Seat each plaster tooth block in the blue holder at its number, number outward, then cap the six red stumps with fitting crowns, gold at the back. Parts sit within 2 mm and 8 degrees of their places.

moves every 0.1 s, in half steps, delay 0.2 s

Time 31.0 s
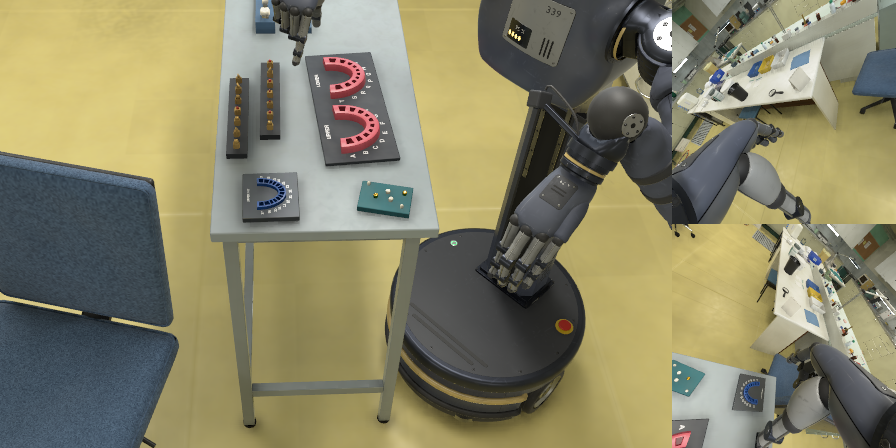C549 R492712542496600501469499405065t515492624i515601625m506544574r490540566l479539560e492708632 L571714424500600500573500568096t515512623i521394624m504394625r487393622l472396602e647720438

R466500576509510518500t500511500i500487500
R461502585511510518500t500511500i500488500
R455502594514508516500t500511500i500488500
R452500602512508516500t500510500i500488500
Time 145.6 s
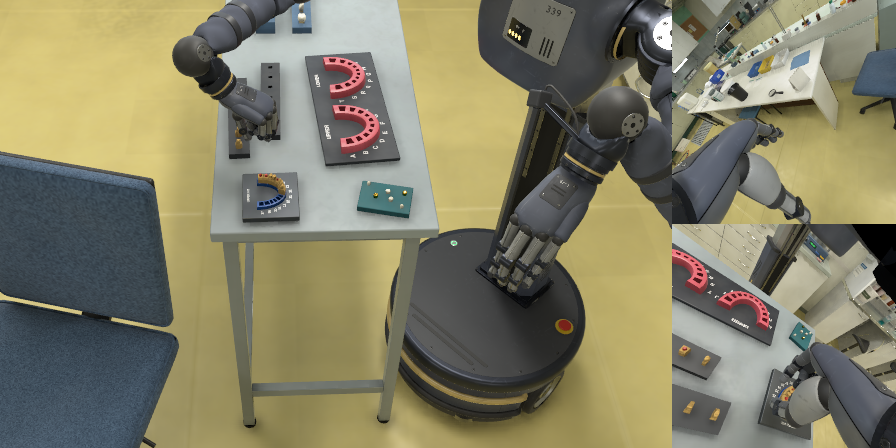C549 R468771546501600500600499493012t515528624i515566625m507544574r490540566l479539560e488722605 L571714425500600500573500568096t515512623i521394624m504394625r487393622l472396602e647720438

R462518561500492500500e497482518
R468526550502492502500
R478534537502492502500
R486536524500492502500
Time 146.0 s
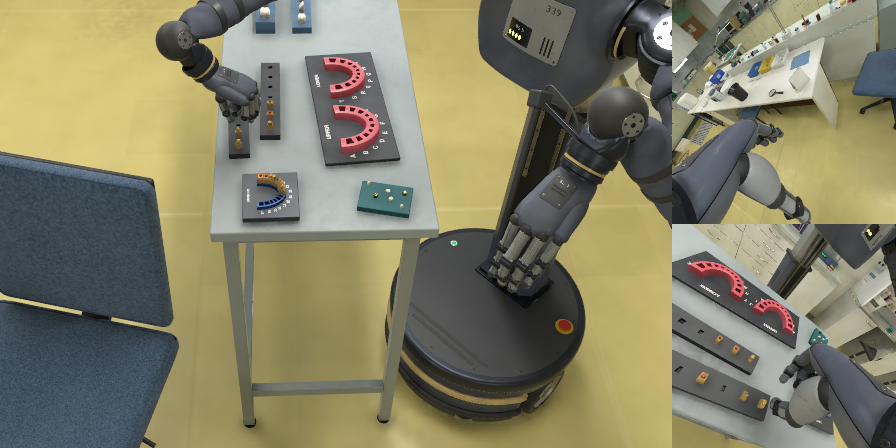C549 R459774560501600500600499499012t515528624i515566625m507544574r490540566l479539560e488718611 L571714424500600500573500568096t515512623i521394624m504394625r487393622l472396602e647720438

R492534511500492500500
R497528504502494500500
R500516500
hold
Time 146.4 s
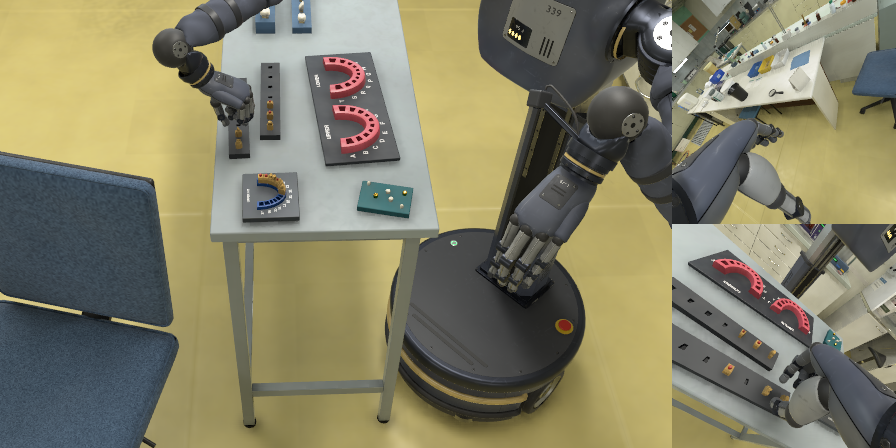C549 R456782565501600500600499505012t515528624i515566625m507544574r490540566l479539560e488720610 L571714424500600500573500568096t515512623i521394624m504394625r487393622l472396602e647720438

R502500500
hold
R500502500
R502508502500496500500
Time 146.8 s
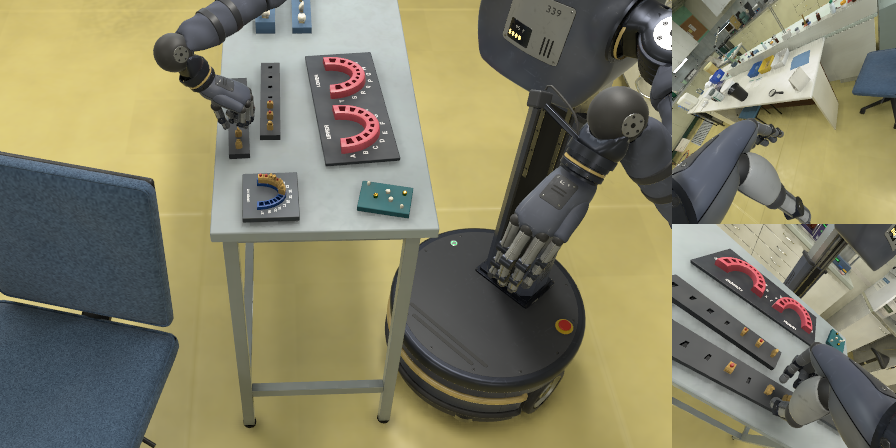C549 R456783565500600501600500506012t515528624i515566625m507544574r490540566l479539560e488720609 L571714424500600500573500568096t515512623i521394624m504394625r487393622l472396602e647720438

R503516507500492500500
R505520507
R505520507
R503518505
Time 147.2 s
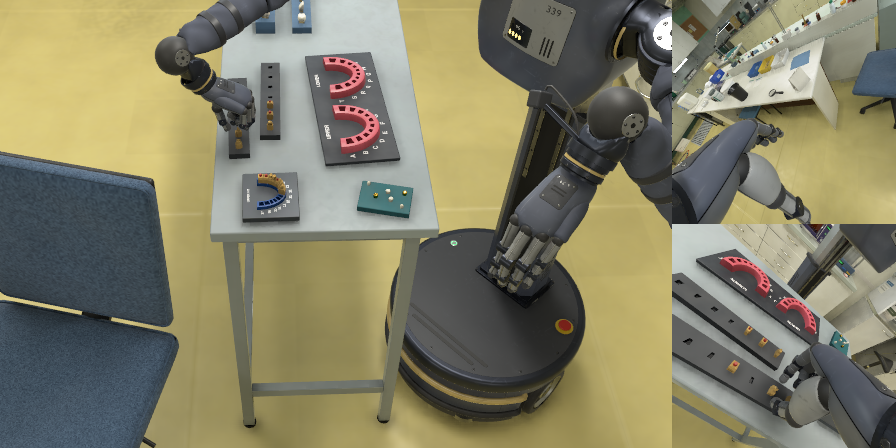C549 R457785566500600501600500509012t515528624i515566625m507544574r490540566l479539560e489721609 L571714424500600500573500568096t515512623i521394624m504394625r487393622l472396602e647720438

R500516502
R500512500
R500508500
hold
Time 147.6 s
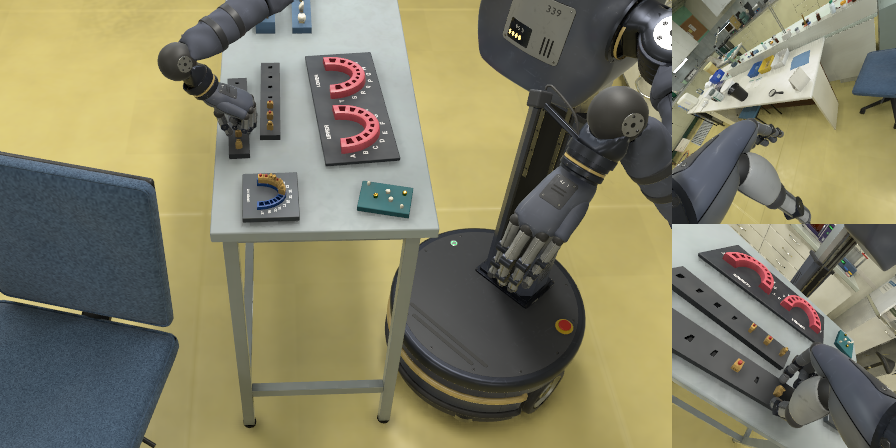C549 R457789567500600500600500509012t515528624i515566625m507544574r490540566l479539560e489723609 L571714424500600500573500568096t515512623i521394624m504394625r487393622l472396602e647720438

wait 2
Rt500504500i500496500
hold
Rt500504500i500496500
Rt500504500i500496500
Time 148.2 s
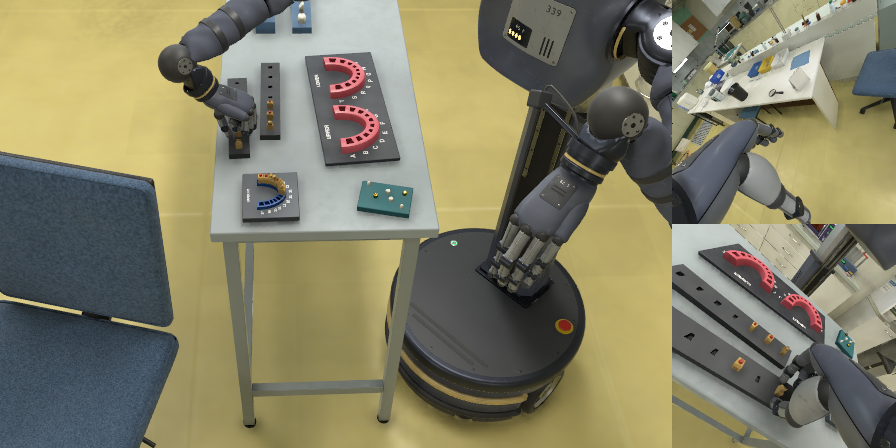C549 R457790567500600501600500509011t515528624i515565625m507544574r490540566l479539560e489723609 L571714424500600500573500568096t515512623i521394624m504394625r487393622l472396602e647720438

Rt500502499i500497499
Rt501512496i502487496m500500498r500500498l500500498
Rt502521492i504479491m500500497r500500497
Rt503526490i505475489m500500497r500500497l501500497
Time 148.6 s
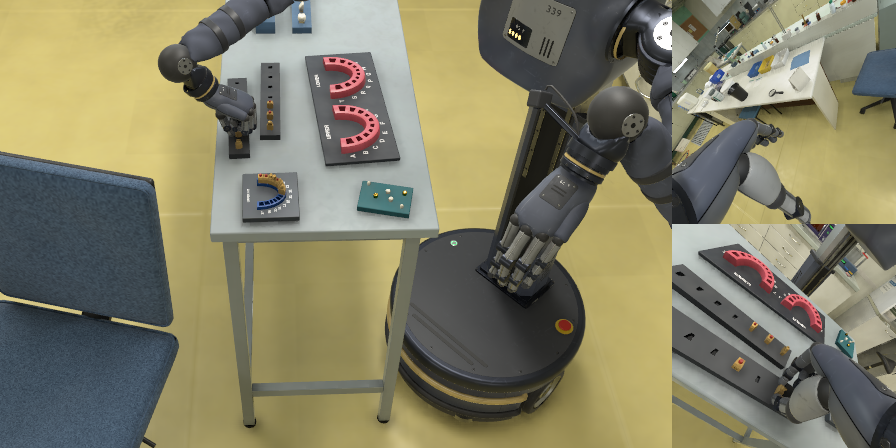C549 R457790567500600501600500509004t515533624i516560625m507544574r490540566l479539560e489723609 L571714424500600500573500568096t515512623i521394624m504394625r487393622l472396602e647720438

R500498500t503526489i505475488m500500497r500500497
R500496500m500500497r500500497l501501497
R500490500t503523491i504478490m500500497r500500497
R500482500t503520492i504480491m500500497r500500497l500500498
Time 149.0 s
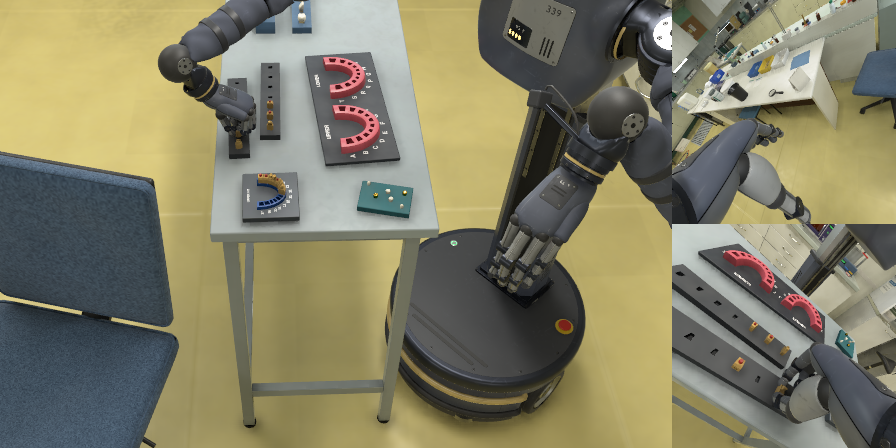C549 R457790567500600501600500509001t515535623i516558624m507544571r490540563l479539557e489723609 L571714424500600500573500568096t515512623i521394624m504394625r487393622l472396602e647720438

R502482500t502518493i503482492m500500497r500501497l500500498
Rt502516494i500483493m500500497l500500498
R500498500t504515495i499485494m500500497r500501498l500501498
Rt505515495m500500497
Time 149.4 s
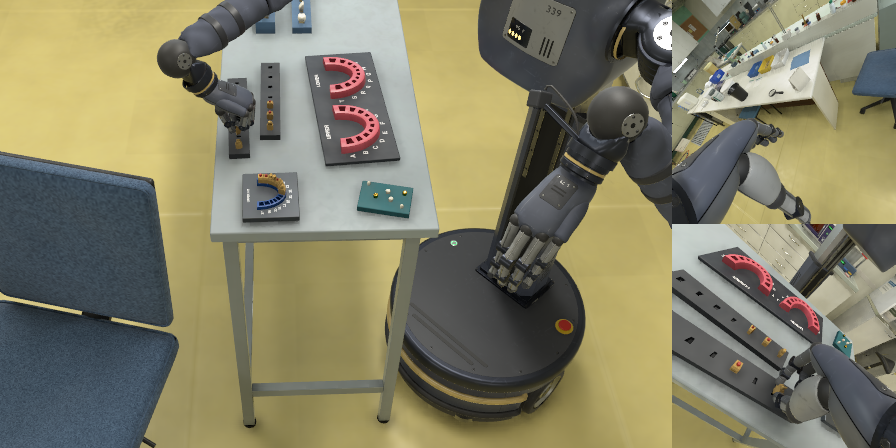C549 R457787567500600500600500509000t514536623i520558625m507544567r490540559l479540554e489722610 L571714424500600500573500568096t515512623i521394624m504394625r487393622l472396602e647720438

Rt504515495i502486495m500501498r500501499l500501499
R500496500500510500500t503511497i501490497l500501499
R502486500500528502500t502508498i501492498r499501499
R502480498499546504500t501506498i501494498r499501499
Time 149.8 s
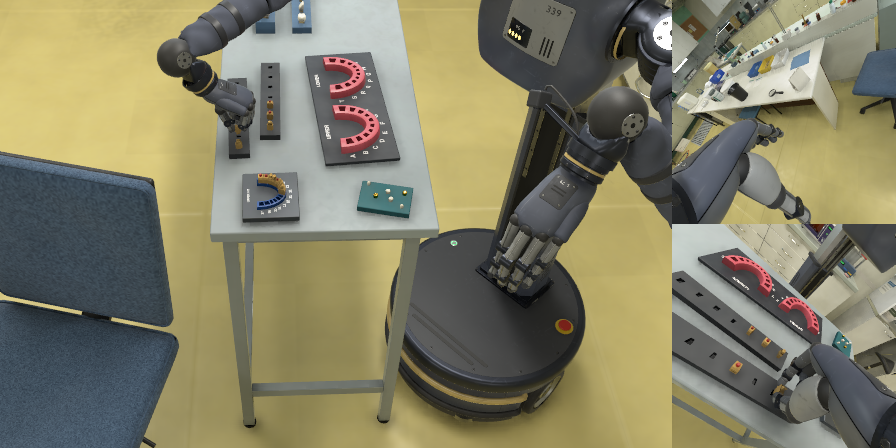C549 R457787567500600501600500509002t515535624i516558625m507545563r490541557l479541552e489722610 L571714424500600500573500568096t515512623i521394624m504394625r487393622l472396602e647720438

R502478498499556506500t501504499i501495498e506486554
R503476496501560508500t500503499i500496498m500499501r500501500e509480560
R505474493503562509500i500496499m500499502r500500501l500500501
R508472485504562511500t500503499i500497499m500499503r500500502l501499502
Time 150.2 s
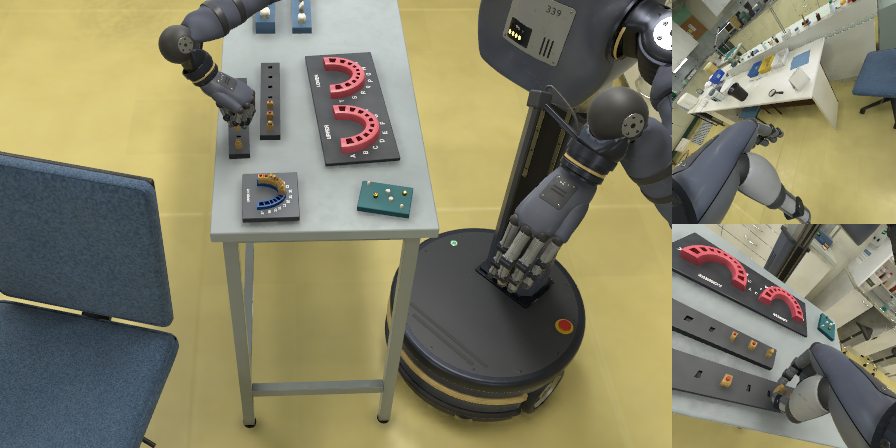C549 R457783566497600501598503479003t516534624i516559625m507545563r490542556l478542551e490720618 L571714424500600500573500568096t515512623i521394624m504394625r487393622l472396602e647720438

R511472479506562511500r500499502
R514474474508562511500t500502499m499500502r500499502l501499502
R517478470511562510500i500497500m499500502r500499502
R518482464511562508500i500498500
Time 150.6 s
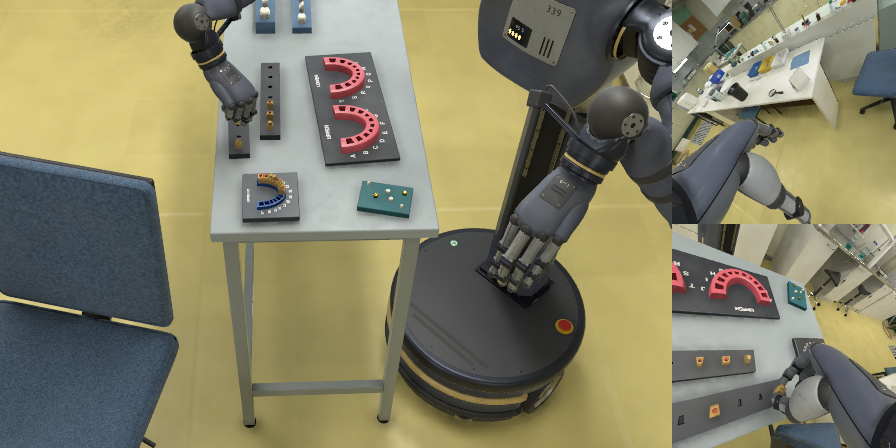C549 R459777564491599507578511438003t516534624i516560625m507544566r490542558l479541553e493716630 L571714424500600500573500568096t515512623i521394624m504394625r487393622l472396602e647720438

R518484460511562508500t500502500m500500502r500500501l500500501
R521488457511562506500i500497499r500500501
R523490453510562504500
R524494449508562501500t500503499e491498480
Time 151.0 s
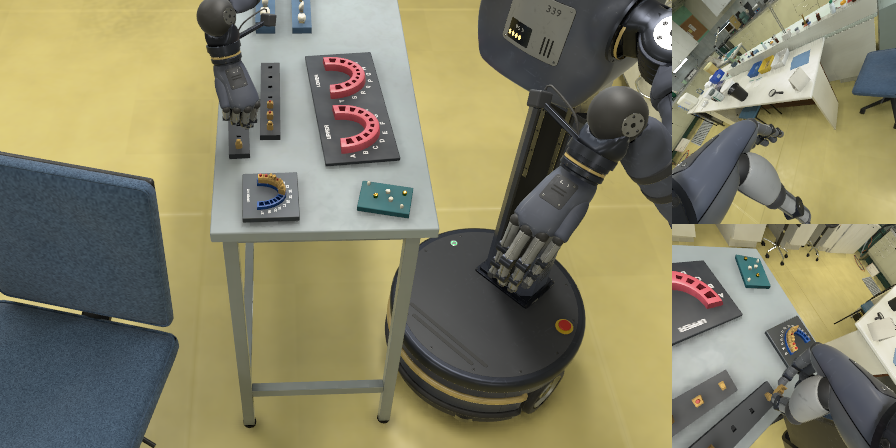C549 R462773557491597520541522411003t516534624i516560625m506544567r490541560l479540554e494714634 L571714424500600500573500568096t515512623i521394624m504394625r487393622l472396602e647720438

R522496451506562501500
R521498453502562500500
R521500455500562500500
R521500459498562502500
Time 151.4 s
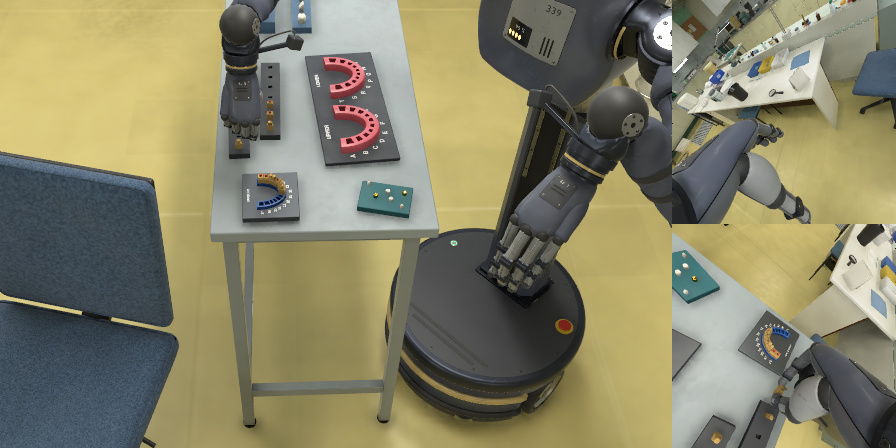C549 R467772546501596529497529404003t516534624i516560625m506544568r490541561l478540555e492714630 L571714424500600500573500568096t515512623i521394624m504394625r487393622l472396602e647720438

R520500461495562503500
R520500463493562505500
R520500465491562507500
R519500467491562509500
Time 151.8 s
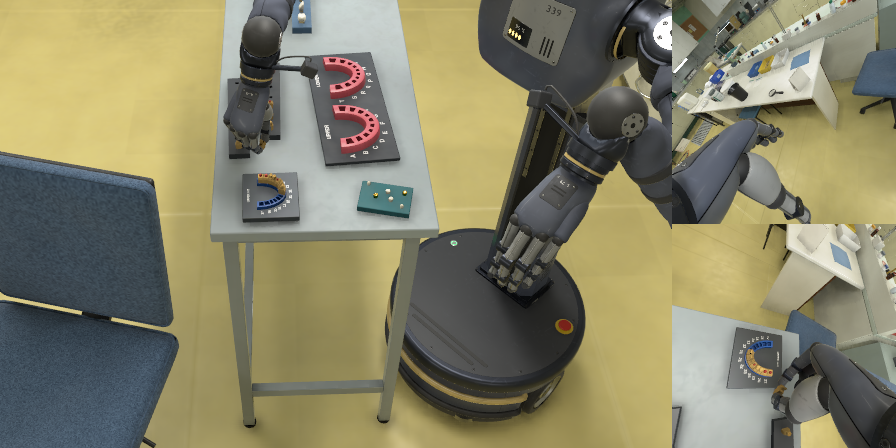C549 R472772537512596524454527415003t516534624i516560625m506544568r490541561l478540555e491716625 L571714424500600500573500568096t515512623i521394624m504394625r487393622l472396602e647720438

R519502469490562511500
R517504470490562513500
R516508472492562513500e497526451
R516510476496562514500
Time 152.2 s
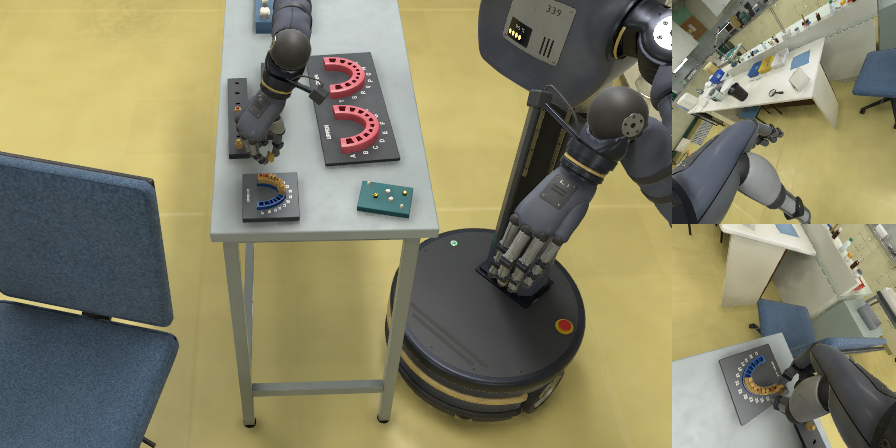C549 R476772529514598511420518443003t516534624i516560625m506544568r490541561l478540555e491721619 L571714424500600500573500568096t515512623i521394624m504394625r487393622l472396602e647720438

R516510478498562514500
R513516480500562514500
R511518483500562512500
R508518489500562510500
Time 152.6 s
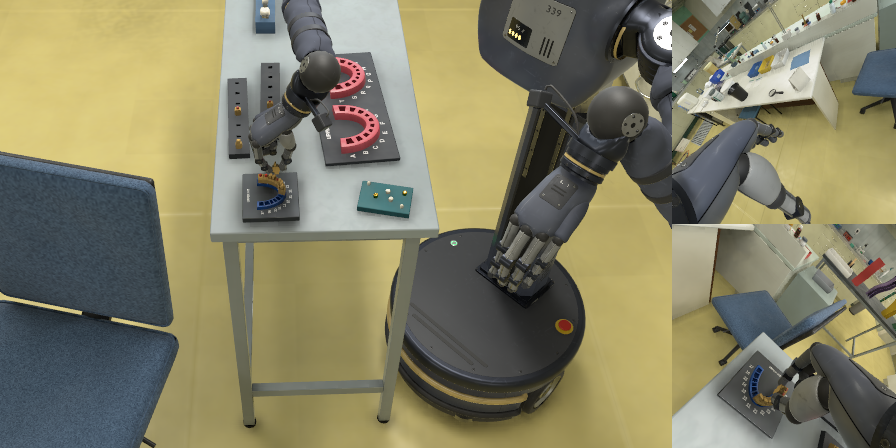C549 R479774524507600501401507485003t516534624i516560625m506544568r490541561l478540555e491728607 L571714424500600500573500568096t515512623i521394624m504394625r487393622l472396602e647720438

R505520493503562507500e514522435
R505522497503550505500e504500448
R500522498502532502500e501494470
R500516500500516500500e500498486
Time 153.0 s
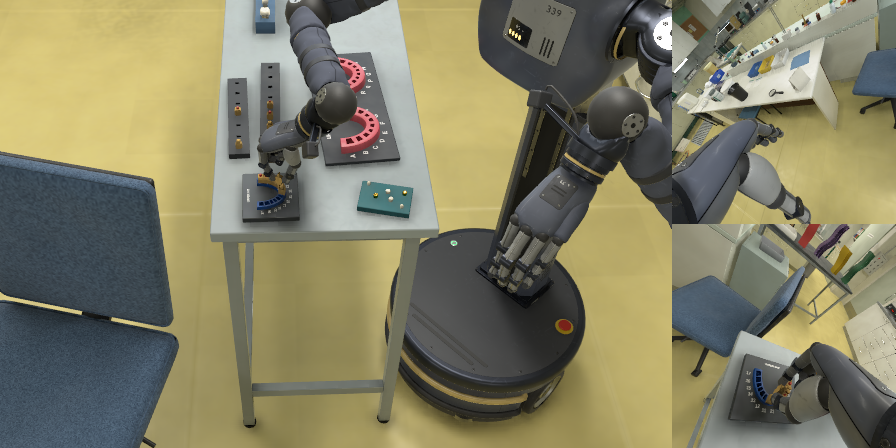C549 R481778521500600500405500531003t516534624i516560625m506544568r490541561l478540555e494735593 L571714424500600500573500568096t515512623i521394624m504394625r487393622l472396602e647720438

R502508502500506500500t499502500m500500501r500500501l501500501
R500502502
hold
hold
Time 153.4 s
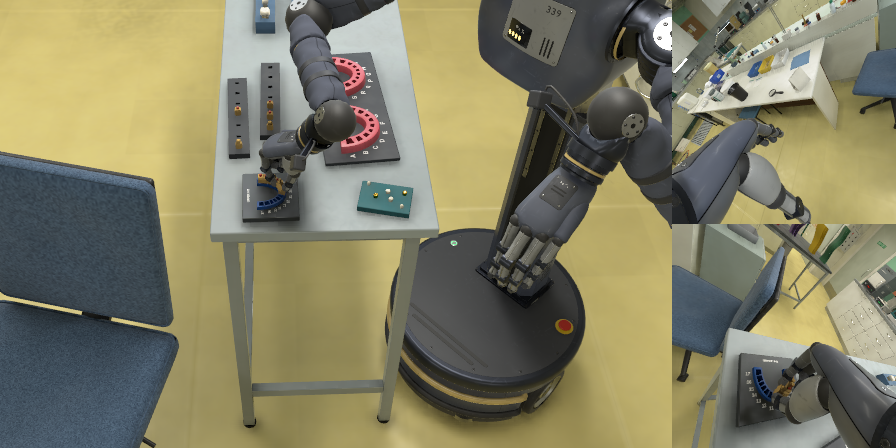C549 R481781521499600501411498546003t516534624i516560625m506544568r490541561l479540555e494734588 L571714424500600500573500568096t515512623i521394624m504394625r487393622l472396602e647720438

R500508500
R500514502498502502500
R502516502
R502514502
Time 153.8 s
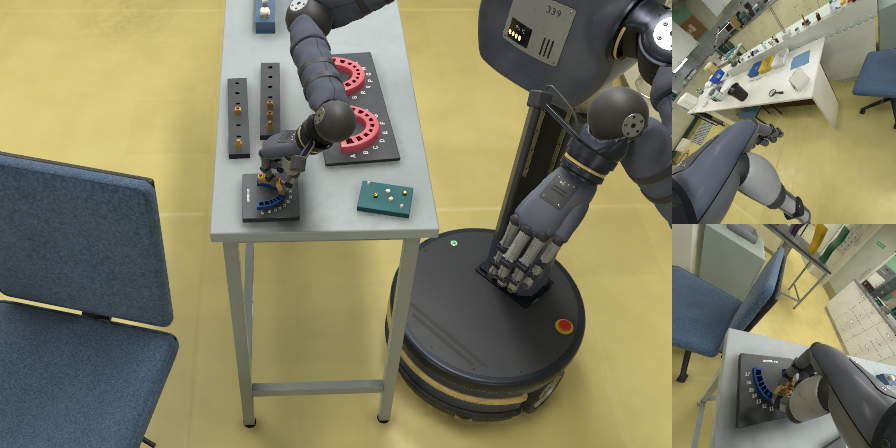C549 R481782521498600501411498546003t515533624i516559625m506544569r490541562l479540556e494734588 L571714424500600500573500568096t515512623i521394624m504394625r487393622l472396602e647720438

R500512500
R500508500
hold
hold
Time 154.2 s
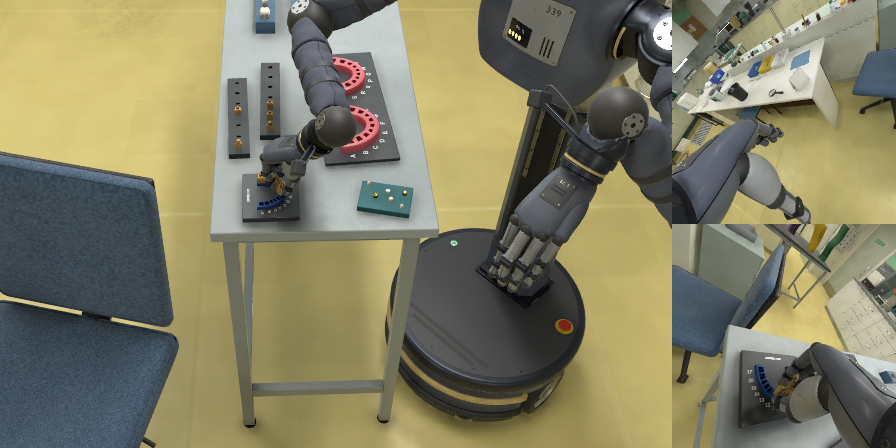C549 R481785521498600500412498547003t515533624i516559625m506544569r490541562l479540556e495736589 L571714424500600500573500568096t515512623i521394624m504394625r487393622l472396602e647720438

hold
R500500502
R500502502
R500502502
R500502502
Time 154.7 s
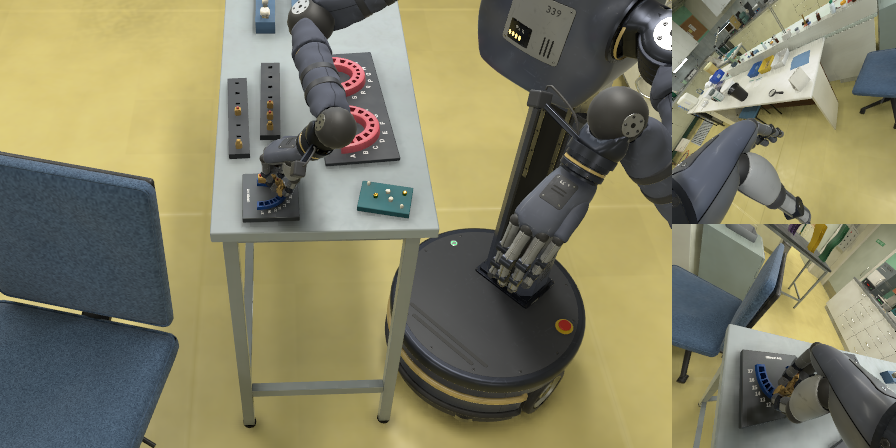C549 R481786521498600500412498547003t515533624i516559625m506544569r490541562l479540556e495736589 L571714424500600500573500568096t515512623i521394624m504394625r487393622l472396602e647720438

R500504502
R502504500
Rt501503499
R500502500
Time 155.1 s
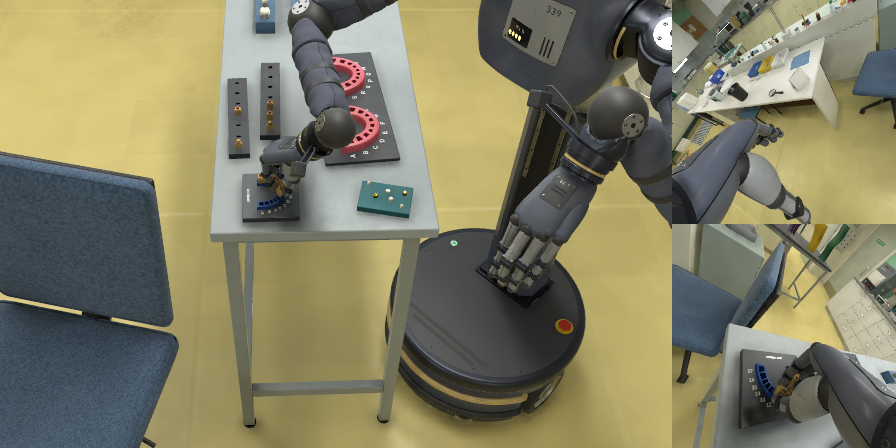C549 R481786521498600500412498547003t515533624i516559625m506544569r490541562l479540556e495736589 L571714424500600500573500568096t515512623i521394624m504394625r487393622l472396602e647720438

hold
hold
R500502500
R500506500
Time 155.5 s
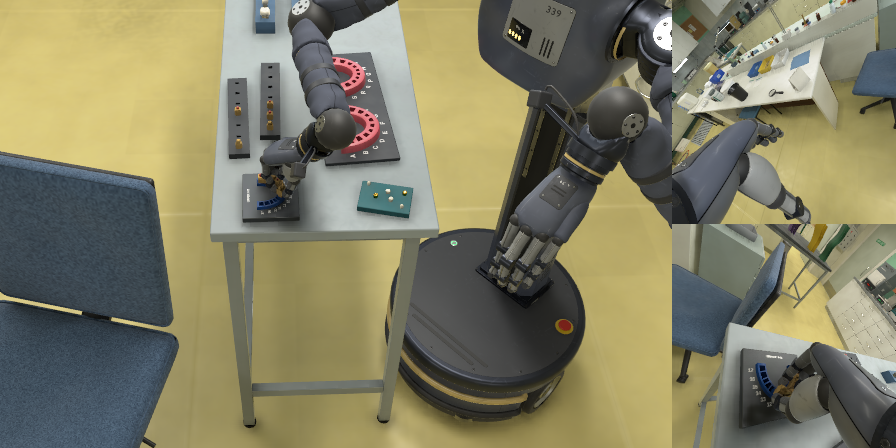C549 R481787521498600500412498547003t515534624i516559625m506544569r490541562l479540556e495736589 L571714424500600500573500568096t515512623i521394624m504394625r487393622l472396602e647720438

R500508500
R500506500
hold
hold
